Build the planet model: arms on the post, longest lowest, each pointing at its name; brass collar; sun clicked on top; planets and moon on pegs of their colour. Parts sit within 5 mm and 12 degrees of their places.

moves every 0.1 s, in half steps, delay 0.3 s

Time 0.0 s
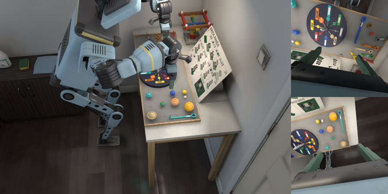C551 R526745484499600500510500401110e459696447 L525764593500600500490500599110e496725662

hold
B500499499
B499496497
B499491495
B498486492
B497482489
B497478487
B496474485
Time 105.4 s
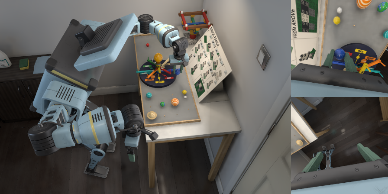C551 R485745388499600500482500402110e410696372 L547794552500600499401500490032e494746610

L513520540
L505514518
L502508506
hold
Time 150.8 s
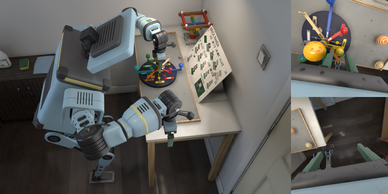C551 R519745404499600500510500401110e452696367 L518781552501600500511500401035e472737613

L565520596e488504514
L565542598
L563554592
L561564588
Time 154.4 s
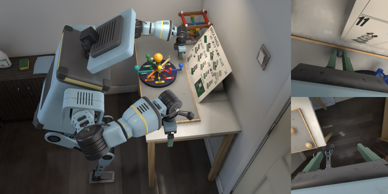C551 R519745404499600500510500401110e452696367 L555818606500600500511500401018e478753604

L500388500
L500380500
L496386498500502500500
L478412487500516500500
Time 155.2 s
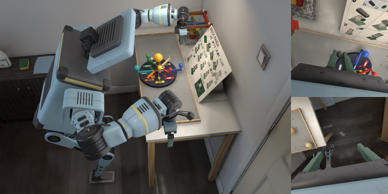C551 R519745404499600500510500401110e452696367 L553782605501600500506500400018e476737609

L400504441500572502500e445506548
L398508439500576502500
L406516445498570502500
L425522456498556502500
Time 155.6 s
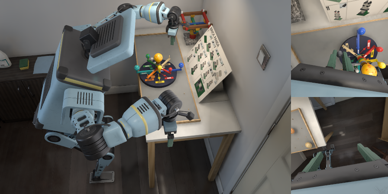C551 R519745404499600500510500401110e452696367 L534778594501600500460501408018e461735623

L453522471498536502500
L474518483498518502500
L488512492500508500500
L496508498
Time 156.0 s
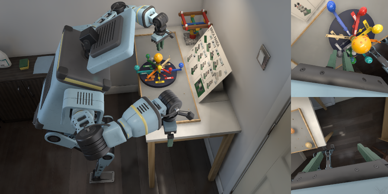C551 R519745404499600500510500401110e452696367 L517781584501600500425501434018e454737628

L500504500
hold
hold
L500502500
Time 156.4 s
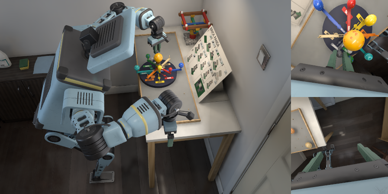C551 R519745404499600500510500401110e452696367 L513783582501600500419501441018e453738629

L500506500
L500510500498500502500
L500512500
L500510500500500500500
L500508500
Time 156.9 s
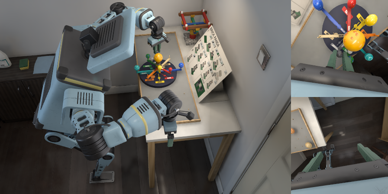C551 R519745404499600500510500401110e452696367 L513784582501600500419501441018e453739629

L500508500
L500510500
L500510500
L500506500
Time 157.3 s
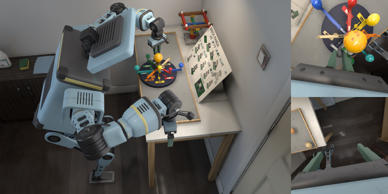C551 R519745404499600500510500401110e452696367 L513786582500600500419500441018e453739629

hold
hold
L500500500500500500508
hold
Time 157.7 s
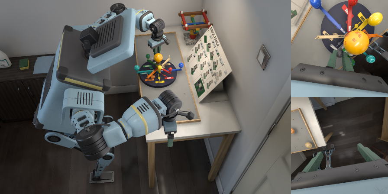C551 R519745404499600500510500401110e452696367 L513788582500600500419500441018e453740629

hold
hold
L500490500
L500464498
L498440484
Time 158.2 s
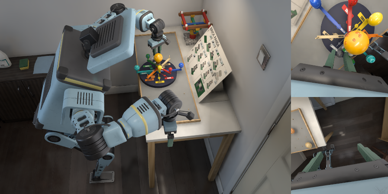C551 R519745404499600500510500401110e452696367 L513788582500600500419500441026e453740629

L495428454e525464483
L492434422500500500540
L491462396
L490492380
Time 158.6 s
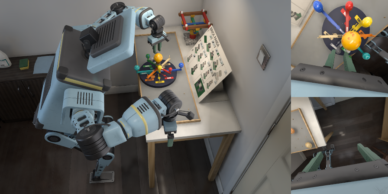C551 R519745404499600500510500401110e452696367 L513779579500600499419500441026e454738628

L488510376
L488524376e566498432
L488534378e564498424
L488536380
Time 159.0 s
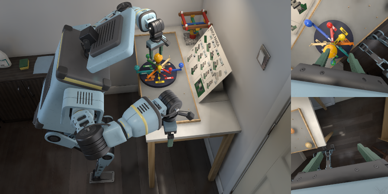C551 R519745404499600500510500401110e452695367 L511772556501600500419500441066e466732619

L488542380
L487546382
L487550384
L489552386498500500500
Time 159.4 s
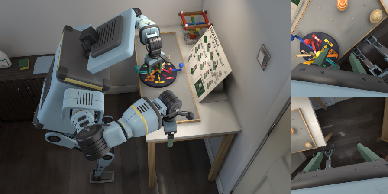C551 R519745404499600500510500401110e452696367 L508781525500600500419500441066e483734598

L489556388
L489558390
L489560396
L491556412
